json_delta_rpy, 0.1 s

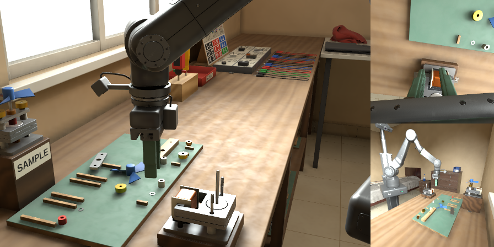R 445 350 143, -1 0 -100, 56 -83 0, 26. Base. Camera -18 809 466, 61 -72 -35, -76 -65 0

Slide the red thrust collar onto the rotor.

{"arm": {"position": {"x": 16.4, "y": 11.7, "z": -6.8}, "rotation": {"roll": -0.1, "pitch": 0.1, "yaw": 2.3}}}
